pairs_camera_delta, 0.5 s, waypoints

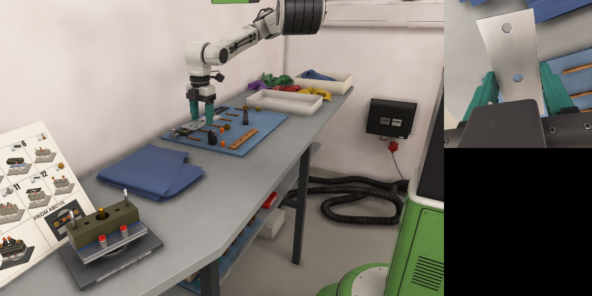R -69 -102 1145, 3 91 42, -79 -24 57, 56. Base. Camera 1397, -3 -91 -42

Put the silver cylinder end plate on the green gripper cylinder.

position x=-84 y=+65 z=-168 rotation rx=-0.2 ry=+3.8 rz=+1.7 grip=-10 | base forward=+0 left=+0 turn_left=+0.0
